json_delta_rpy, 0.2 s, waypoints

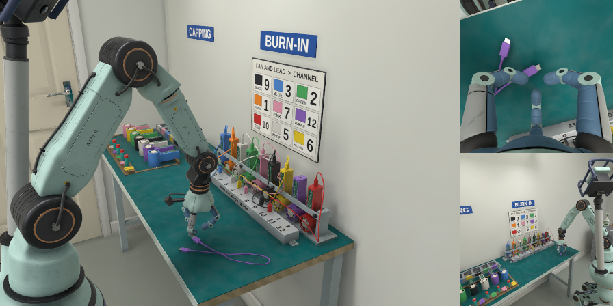R 362 111 39, -4 13 -99, 71 70 7, 28, tips 0 -23 132, 19 11 132, -18 11 132. Base. Camera -26 -803 683, 45 81 -37, 87 -49 -1

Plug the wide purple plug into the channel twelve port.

{"arm": {"position": {"x": 0.0, "y": -0.3, "z": -0.2}, "rotation": {"roll": 0.7, "pitch": 0.2, "yaw": -0.1}, "grip": 0.14, "thumb": {"thumb_x": 0.0, "thumb_y": 2.1, "thumb_z": -1.3}, "index": {"index_x": -5.9, "index_y": -3.2, "index_z": -2.6}, "middle": {"middle_x": 4.8, "middle_y": -2.7, "middle_z": -2.6}}, "base": {"forward": 0.1, "left": 0.2, "turn_left": 0.0}}
